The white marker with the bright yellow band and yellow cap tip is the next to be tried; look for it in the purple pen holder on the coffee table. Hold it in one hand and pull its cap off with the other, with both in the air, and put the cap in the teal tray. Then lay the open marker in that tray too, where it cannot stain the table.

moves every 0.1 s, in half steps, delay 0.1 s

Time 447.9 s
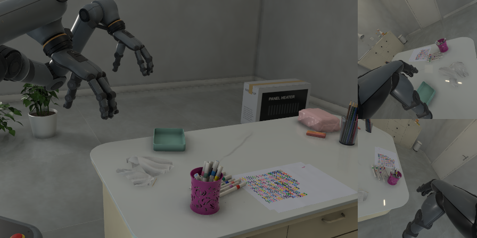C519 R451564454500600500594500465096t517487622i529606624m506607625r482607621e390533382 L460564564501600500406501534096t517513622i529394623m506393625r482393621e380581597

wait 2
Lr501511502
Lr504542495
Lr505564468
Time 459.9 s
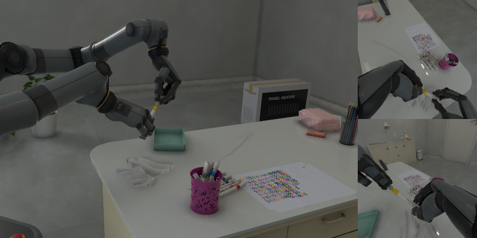C519 R478596507529575559588503453004t517537623i524557625m506558625r487551621e404562409 L488577526466575443419446478000t518460623i524447624m506444625r486457557e410563589

L513478519
L512480521
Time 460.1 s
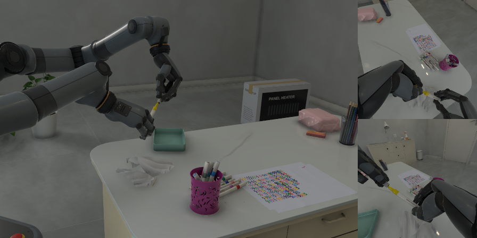C519 R478596507529575559588503453004t517537623i524557625m506558625r487551621e404562409 L490575528466574443419446478000t518460623i524447624m506444625r486457557e410562588

L509482518
L505488509
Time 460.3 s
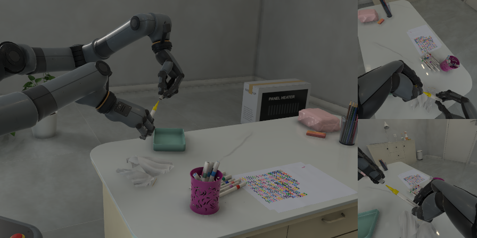C519 R478596507529575559588503453004t517537623i524557625m506558625r487551621e404562409 L491573530466574443419446478000t518460623i524447624m506444625r486457557e411561588

Lt499486495i500505498m500511495
L500500500
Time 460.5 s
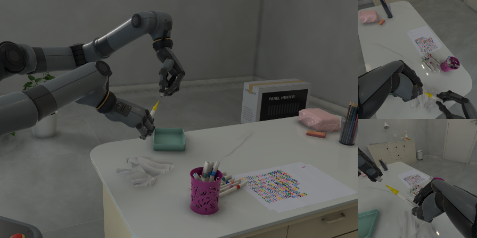C519 R478596507529575559588503453004t517537623i524557625m506558625r487551621e404562409 L491572530466574443419446478000t518460623i524447624m506444625r486457557e411561588

hold
Rt502514495i499490496 L501500502t498491497i500502499m500508496
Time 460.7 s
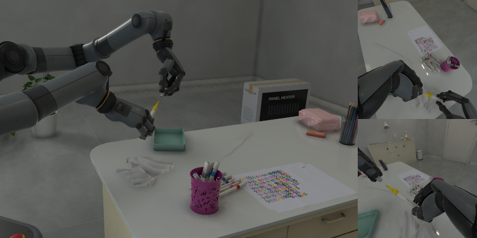C519 R478596507529575559588503453004t517537623i524557625m506558625r487551621e404562409 L491572530466574443419446478000t517461623i524447624m506444625r486457557e411561588

R499500496505504502500t502512496i499491497 L502502516503502497500t498492497m500507496
R497502492513508506500t502511497 L506502534506504493500i500501500
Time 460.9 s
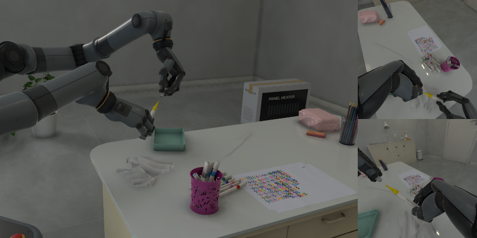C519 R478596507529575560588503453004t517537623i524557625m506558625r487551621e404562409 L491572531466575443419446478000t517461623i524447624m506444625r486457557e411561588

R497502492521512509500t502510497i499492497m500495497 L509506552511506490500t499493498m500507497
R500502494525516510500 L509510565514506486500i500501500m500506497
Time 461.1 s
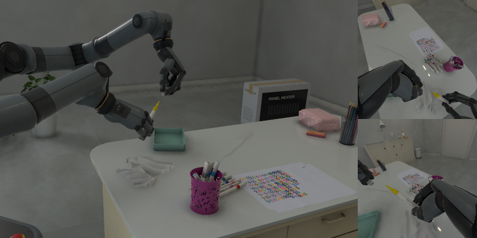C519 R478596506529570565585511449005t517536623i524557625m506557625r487551621e403564408 L492573537468579447416451478000t516462623i524446624m506444625r486457557e409560590

R502502495528518511500i499493498m500496498 L508516567514508486500
R503502497528518511500t502510497 L508520567517508487500t500492497m500507496
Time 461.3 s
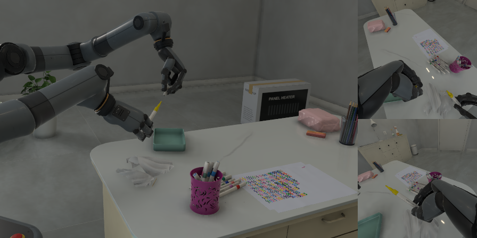C519 R478596506531565570581520445005t517536623i524557625m506557624r487551621e402567407 L493575545471583453413457478000t516462624i524446624m506444625r486457557e406560591

R506502498528518511500 L509526565517508487500t500491497
R506502498528518511500 L508530563516508486500t500492497m500507497
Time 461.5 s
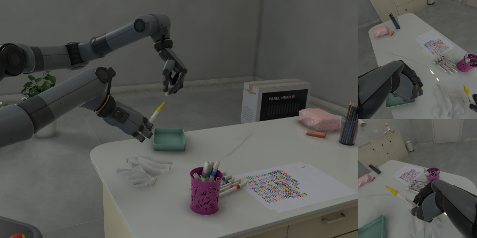C519 R479596506533559574576530442005t517536623i524557625m506558624r487551621e402570407 L494578553474587459410462478000t516462623i524446624m506444624r486457557e403560593

R506502500528518513500e496516500 L508534561516508486500t500493498
R507502502528518511500e500504500 L505536560516508486500t500492497
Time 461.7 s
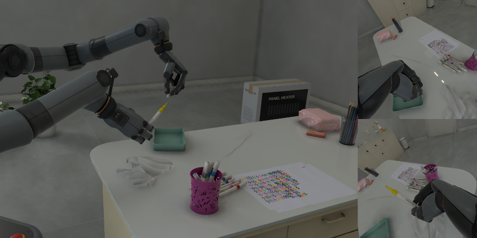C519 R479597506535554577572537441005t517536623i524557625m506558624r487551621e401571407 L495581558477590463408467478000t516462623i524446624m506444624r486457557e402561593

R510500503528518511500t502509497 L504540558518510485500t500491497i500502499
R510500505528518511500e501500502 L506542555518510485500t500490497
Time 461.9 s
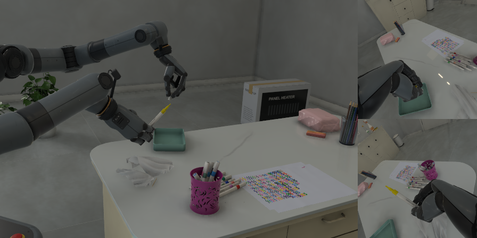C519 R481596506539545580564549441005t517536623i524557625m506558624r487551621e401572407 L496586567482594472405476480000t517461623i524446624m506444625r486457557e398565595

R510500505528518511500e503492501 L504544552516508486500m500508497
R512500504528518511500e503490503 L504548550517508487500
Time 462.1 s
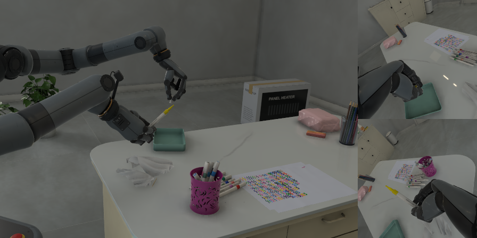C519 R482596507542540581559555442005t517536623i524557625m506557624r487551621e401572407 L497590571485596477404480482000t517461623i524446624m506444625r486457557e396566596

R511500507528516511500e504492505 L503552548518508485500t500491497m500508496
R514500508528516511500e501504508 L502554546518508485500
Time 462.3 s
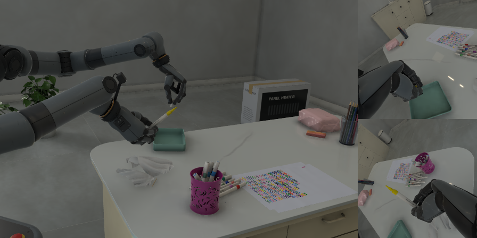C519 R483596507546533582553564445005t517536623i524557625m506557624r487551621e402571407 L497595577489598483402487483000t517461623i524446624m506444625r486457557e393568596

R514498508528518513500 L501556542518510485500
R515498507528518513500 L501556538519510482500t499494498i500501500m500506497
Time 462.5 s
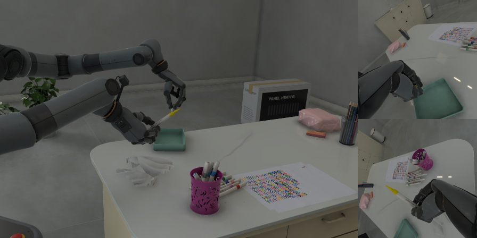C519 R485595509551525582544574450005t517536623i524557625m506557624r487551621e402572409 L498603584496600492401495487000t517461623i524446624m506444625r486457557e388573597

R514498510528518511500e501506515 L501554532517510483500t500493497
R516498509528518511500e505496513 L500554528518510485500t500492497i500502499m500507497
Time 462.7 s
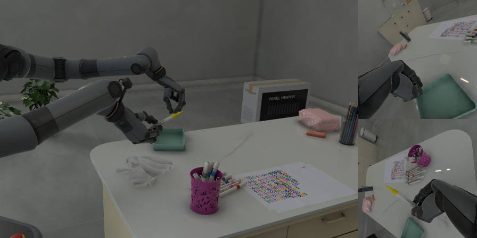C519 R487595509556519581537581455005t517536623i524557625m506557624r487551621e402573411 L498609588502600499400502491000t517462623i524446624m506444625r486457557e384576597

R517498511528518511500e504500516 L499558526515506488500t500493498i500501500m500506498
R515498512525516510500 L499558522509504490500m500506497
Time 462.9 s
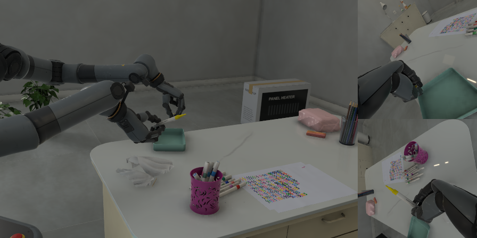C519 R489595511561512578531587462005t517536623i524557625m506557624r487551621e402573413 L498616591507600505400507494000t517462623i524446624m506444625r486457557e382579597

R512498508520514508500 L500548513i500501500
R508498505515510507500 L500536506
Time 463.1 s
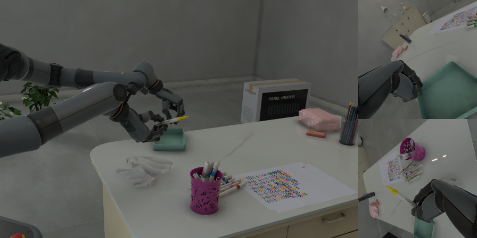C519 R491594512565508576526591468005t517536623i524557625m506557624r487551621e402574414 L499621593509599507401510495000t517462624i524446625m506444625r486457557e380581596

R505500502 L501518502
hold
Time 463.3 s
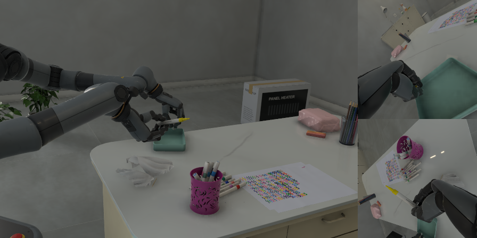C519 R492594512566507575524593470005t517536623i524557625m506557624r487551621e402575415 L499624593509599507401510495000t517462624i524446624m506444624r486457557e380582596

hold
hold
hold
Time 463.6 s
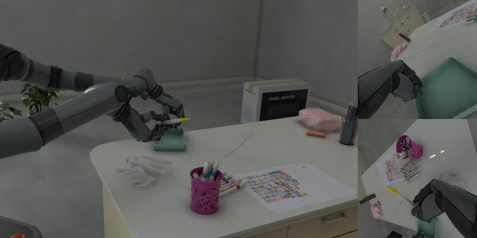C519 R491594512566507575524592470005t517536623i524557625m506557624r487551621e402575415 L499624593509599507401510495000t517462624i524446624m506444624r486457557e380582596

L498500501
L497504499
L497508497
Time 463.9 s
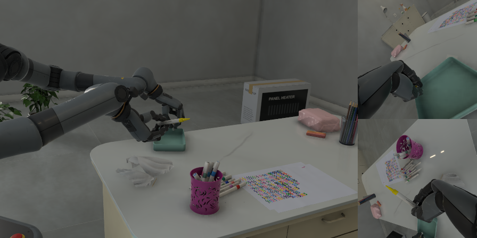C519 R491594512566507575524592470005t517536623i524557625m506557624r487551621e402575415 L499624593509599507401510495000t517462624i524446624m506444624r486457557e380582596

Rt501509498 L497510497
L497510499
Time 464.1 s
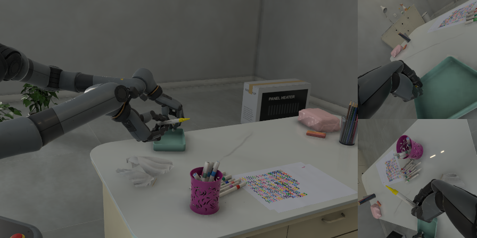C519 R491594512566507575524592470005t517536623i524557625m506557624r487551621e402575415 L498625593510599507401510495000t517462624i524446624m506444624r486457557e380583596

L497510499
L497512499
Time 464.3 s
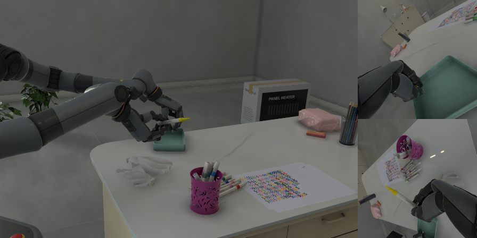C519 R491594512566507575524592470005t517535624i524557625m506557624r487551621e402575415 L498626593510599507401510495000t517462624i524446624m506444624r486457557e379583596

L500512500
L500510500
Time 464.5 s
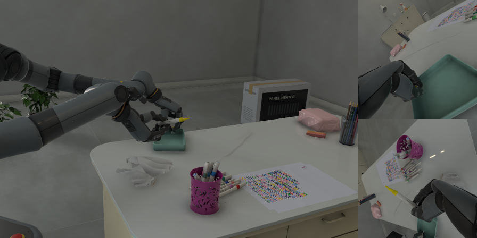C519 R491594512566507575524592470005t517535624i524557625m506557624r487551621e402575415 L498628593509599507401510495000t517462624i524446624m506444624r486457557e379584595

L500510500
L500510500
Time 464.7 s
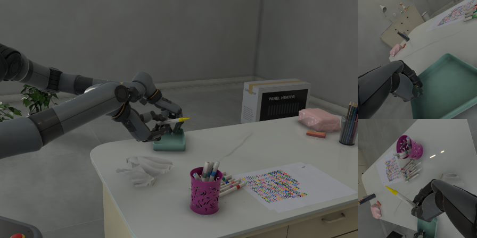C519 R491594512566507575524592470005t517535624i524557625m506557624r487551621e402575415 L498629593509599507401510495000t517462624i524446624m506444624r486457557e379585595

L500510500
L500512500
